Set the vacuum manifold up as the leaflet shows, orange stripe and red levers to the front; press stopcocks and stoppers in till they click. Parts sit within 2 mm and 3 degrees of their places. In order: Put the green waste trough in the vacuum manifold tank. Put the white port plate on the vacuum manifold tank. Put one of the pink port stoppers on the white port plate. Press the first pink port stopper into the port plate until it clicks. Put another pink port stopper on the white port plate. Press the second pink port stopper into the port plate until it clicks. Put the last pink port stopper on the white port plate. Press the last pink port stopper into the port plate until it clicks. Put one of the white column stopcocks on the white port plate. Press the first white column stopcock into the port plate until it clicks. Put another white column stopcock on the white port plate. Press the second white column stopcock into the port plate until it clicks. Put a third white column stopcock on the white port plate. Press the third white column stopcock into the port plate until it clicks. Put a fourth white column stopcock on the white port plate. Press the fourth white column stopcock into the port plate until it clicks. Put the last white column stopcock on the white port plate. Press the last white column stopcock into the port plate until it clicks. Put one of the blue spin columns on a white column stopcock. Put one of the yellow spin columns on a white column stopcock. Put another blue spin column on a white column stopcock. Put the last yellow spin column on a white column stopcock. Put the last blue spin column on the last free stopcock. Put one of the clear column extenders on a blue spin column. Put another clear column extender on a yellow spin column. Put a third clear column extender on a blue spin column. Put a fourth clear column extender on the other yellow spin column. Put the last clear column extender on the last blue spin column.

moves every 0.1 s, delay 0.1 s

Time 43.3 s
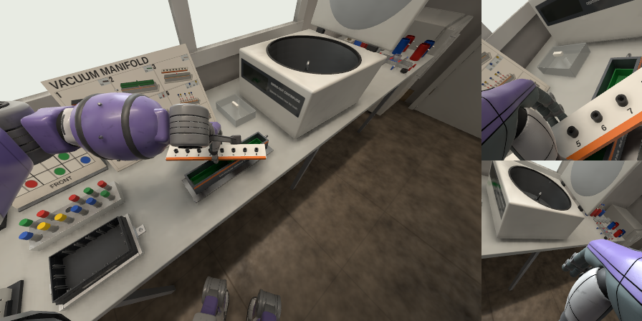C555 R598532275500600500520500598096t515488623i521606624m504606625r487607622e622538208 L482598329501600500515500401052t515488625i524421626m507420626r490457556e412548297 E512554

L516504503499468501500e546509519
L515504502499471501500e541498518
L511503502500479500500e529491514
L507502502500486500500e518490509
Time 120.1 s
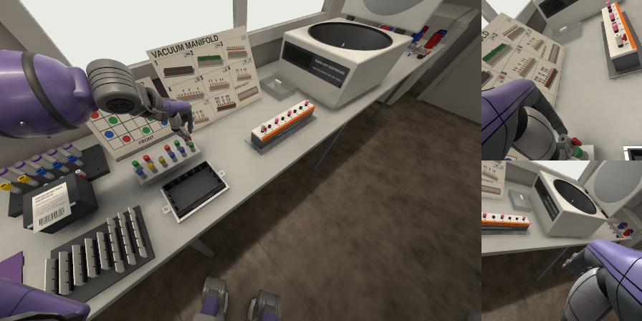C555 R598531275500600500520500598096t515488623i521606624m504606625r487607622e623537208 L464587340500600499460499408003t515466624i516440625m507456571r490460563e391527284 E512554

L563501521
L563501522501499500500e553501541
L564501522500499499500e558501536
L564501522500499500500e562502531
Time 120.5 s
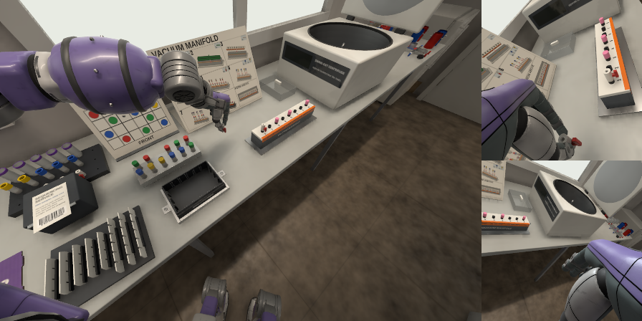C555 R598531275500600500520500598096t515488623i521606624m504606625r487607622e623537208 L490588350499600500462500408003t515466624i516440625m507456571r490460563e414528302 E512554

L564501522500499500500e563503525
L564502522501499500500e565504519
L555504520501499499500e558506512
L541509515e544508506
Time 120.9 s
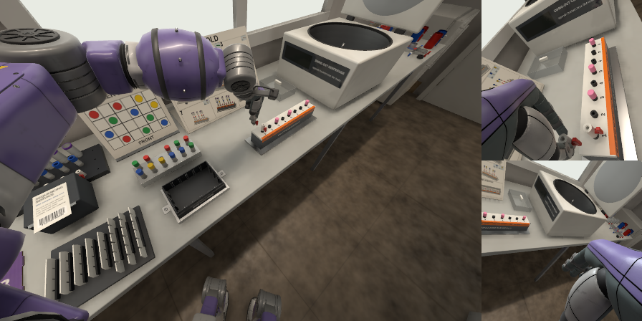C555 R598531275500600500520500598096t515488623i521606624m504606625r487607622e623537208 L517589359499600499463499407003t515466624i516440625m507456571r490460563e440529311 E512554

L523510509
L510506504
hold
hold
